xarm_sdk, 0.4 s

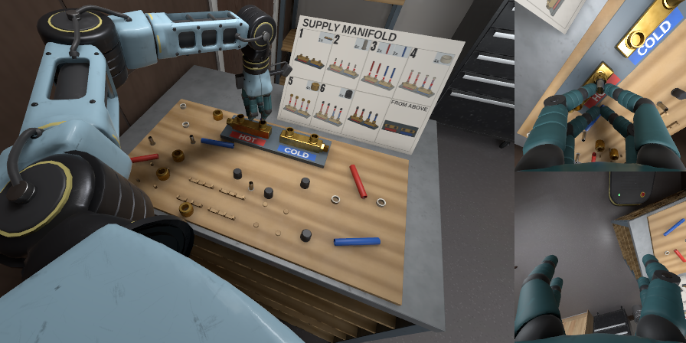R 447 -320 360, 0 0 -100, 0 100 0, 112, tips 19 -66 131, 19 66 131, -19 66 131, -19 -66 131. L 494 426 113, 1 0 -100, -47 -88 0, 7, tips 19 11 131, 19 -12 131, -19 -7 129, -19 7 129. Base. Head 44 53. Camera 107 52 562, 43 42 -80, 69 -72 0
right.set_servo_cartesian([447.3, -319.6, 360.2, -179.9, -0.1, 180.0])
right.set_gripper_position(850)
right.move_thumb(18.6, -65.9, 131.1)
right.move_index(18.6, 65.8, 131.2)
right.move_middle(-18.6, 65.8, 131.2)
right.move_ring(-18.6, -65.8, 131.2)
left.set_servo_cartesian([494.2, 425.9, 113.1, -180.0, -0.5, -27.8])
left.set_gripper_position(52)
left.move_thumb(18.6, 11.4, 130.5)
left.move_index(18.6, -11.6, 130.8)
left.move_middle(-18.6, -7.0, 129.5)
left.move_ring(-18.6, 7.1, 129.5)
base.move(0.0, 0.0, 0.0)
head.move(43.7, 52.8)

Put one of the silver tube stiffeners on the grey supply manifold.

right.set_servo_cartesian([447.4, -319.6, 360.2, -179.9, -0.1, 180.0])
right.move_thumb(18.6, -65.8, 131.2)
right.move_index(18.6, 65.7, 131.2)
right.move_middle(-18.6, 65.7, 131.2)
right.move_ring(-18.6, -65.7, 131.2)
left.set_servo_cartesian([494.5, 426.5, 103.4, -180.0, -0.5, -27.9])
left.set_gripper_position(0)
left.move_thumb(18.6, 7.9, 129.2)
left.move_index(18.6, -5.1, 128.3)
left.move_middle(-18.6, -5.3, 128.9)
left.move_ring(-18.6, 6.0, 128.2)
base.move(-0.1, 0.0, 0.0)
